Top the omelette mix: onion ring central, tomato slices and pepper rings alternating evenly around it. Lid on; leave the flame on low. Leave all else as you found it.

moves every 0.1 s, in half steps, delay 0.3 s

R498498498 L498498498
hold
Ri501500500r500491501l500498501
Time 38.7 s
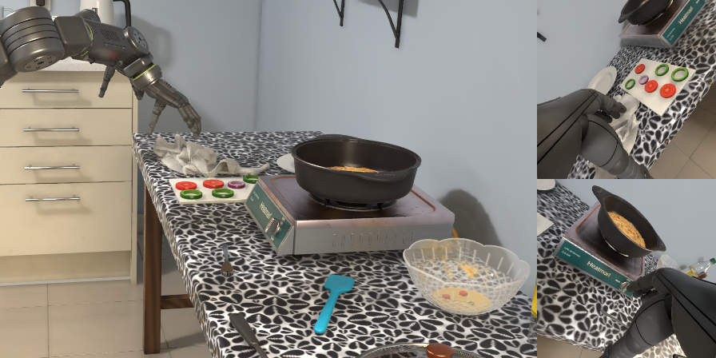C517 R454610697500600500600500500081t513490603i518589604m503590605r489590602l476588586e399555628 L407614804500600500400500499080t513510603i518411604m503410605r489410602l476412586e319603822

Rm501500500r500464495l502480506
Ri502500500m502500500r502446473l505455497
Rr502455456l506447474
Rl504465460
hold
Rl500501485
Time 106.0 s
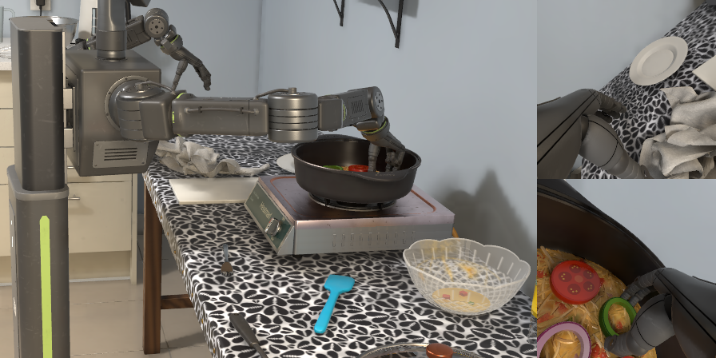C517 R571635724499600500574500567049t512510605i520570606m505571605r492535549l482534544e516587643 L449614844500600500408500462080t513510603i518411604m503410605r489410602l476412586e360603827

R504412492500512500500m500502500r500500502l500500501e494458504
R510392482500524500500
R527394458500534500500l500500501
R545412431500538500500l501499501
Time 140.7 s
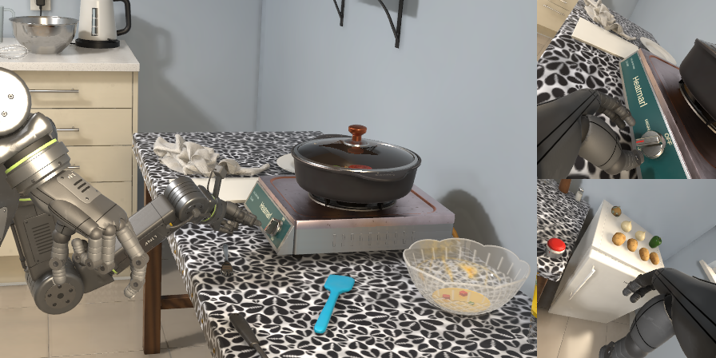C517 R463590456500600500599500483066t513500604i520579605m505579606r492534555l482533550e371567436 L498652680590539520530476408038t511484604i521437605m506429605r491465550l482466546e408668625

L448500487526514506500m500504500r500500502l501500501e402462535
L474500492512508502500m500502500
hold
hold
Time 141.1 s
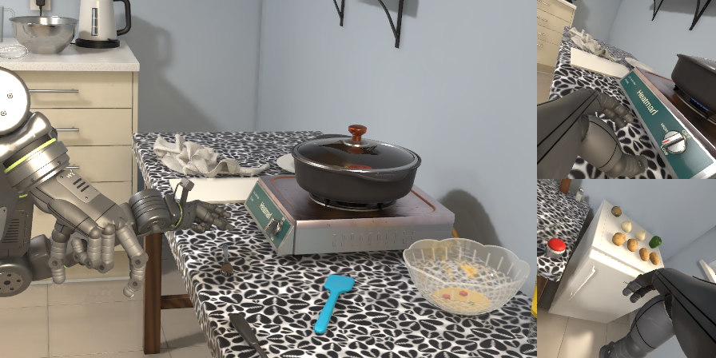C517 R463590456500600500599500483066t513500604i520579605m505579606r492534555l482533550e371567436 L484652677590539518520500402044t512489604i520433605m505431605r491466554l482467549e383664632

hold
hold
hold
L498500502
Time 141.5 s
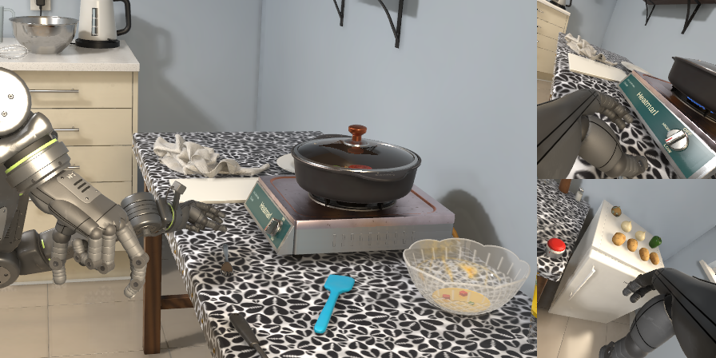C517 R463590456500600500599500483066t513500604i520579605m505579606r492534555l482533550e372567436 L482652676590539517518503402043t512489604i520433605m505432605r492466555l482467550e377661634

L500500504
hold
L498500502
hold
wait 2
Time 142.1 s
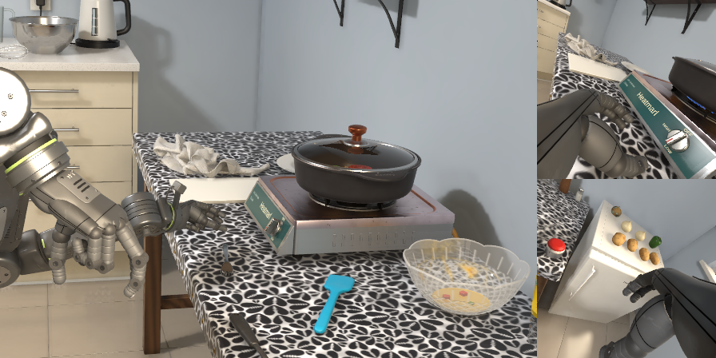C517 R463590456500600500599500483066t513500604i520579605m505579606r492534555l482533550e372567436 L482652676590539517518503402043t512489604i520433605m505432605r492466555l482467550e377661634

hold
hold
hold
hold
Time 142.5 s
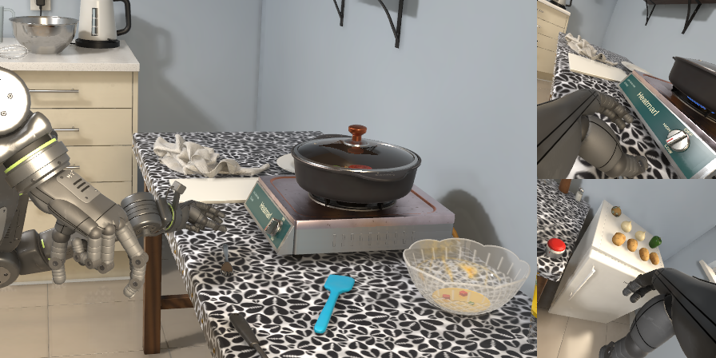C517 R463590456500600500599500483066t513500604i520579605m505579606r492534555l482533550e372567436 L482652676590539517518503402043t512489604i520433605m505432605r492466555l482467550e376661634

hold
hold
hold
hold
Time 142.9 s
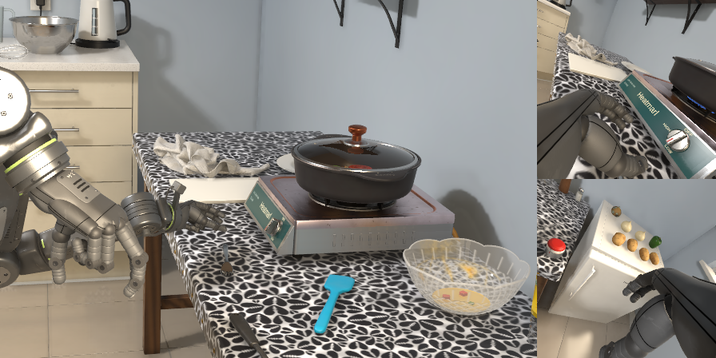C517 R463590456500600500599500483066t513500604i520579605m505579606r492534555l482533550e372567436 L482652676590539517518503402043t512489604i520433605m505432605r492466555l482467550e376661634

done
